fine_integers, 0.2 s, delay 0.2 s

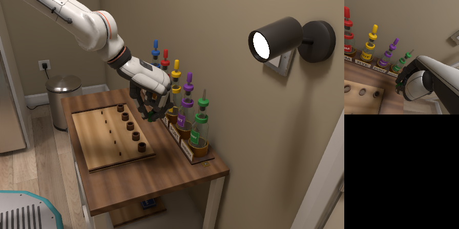R 629 -246 184, 0 0 -100, 96 -27 0, 4, tips 21 53 176, 34 78 179, 9 78 177, -14 61 79, -31 59 72. Base. Camera 364 -945 690, 36 75 -56, 91 -40 5
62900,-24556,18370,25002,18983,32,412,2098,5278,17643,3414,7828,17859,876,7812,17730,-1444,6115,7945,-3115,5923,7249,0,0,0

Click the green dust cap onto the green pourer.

68366,-25384,22571,26505,16757,-41,0,2403,7127,17053,3112,6683,17455,886,7111,17435,-1477,6165,7900,-3046,5896,7310,15,-1,1
